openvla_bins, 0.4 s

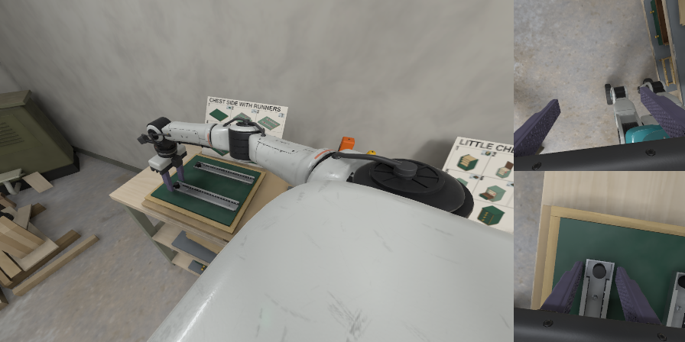R -336 50 713, -16 69 70, 38 -61 69, 53. L -348 258 28, 0 75 66, 53 -56 64, 128. Base. Head -58 41. Camera 1359, 0 -75 -66

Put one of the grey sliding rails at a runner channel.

130 118 119 128 128 128 106 128 128 128 128 128 128 255 128 128 128 128 128
